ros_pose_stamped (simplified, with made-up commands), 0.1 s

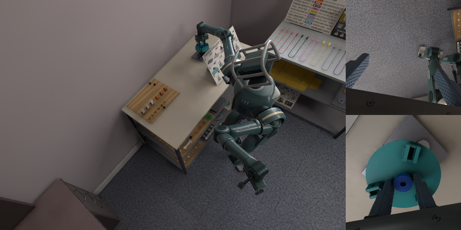R 28 -804 110, 0 0 -100, 100 -7 0, 33. L 314 475 379, 0 0 -100, 0 -100 0, 110. Base. Camera 610 650 1548, -5 -52 -85, -93 34 -15
right_pose: {position: {x: 0.0282, y: -0.8041, z: 0.1101}, orientation: {x: 0.733, y: 0.680, z: 0.000, w: 0.002}}
right_gripper: {position: 0.0333}
left_pose: {position: {x: 0.3136, y: 0.4749, z: 0.3786}, orientation: {x: -1.000, y: 0.000, z: 0.000, w: 0.000}}
left_gripper: {position: 0.1100}
base: {forward: 0.0000, left: 0.0000, turn_left: 0.000}

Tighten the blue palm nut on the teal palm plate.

right_pose: {position: {x: 0.0281, y: -0.8041, z: 0.1091}, orientation: {x: 0.827, y: 0.563, z: 0.000, w: 0.002}}
right_gripper: {position: 0.0263}
left_pose: {position: {x: 0.3138, y: 0.4746, z: 0.3785}, orientation: {x: -1.000, y: 0.000, z: 0.000, w: 0.000}}
base: {forward: 0.0002, left: 0.0001, turn_left: 0.000}
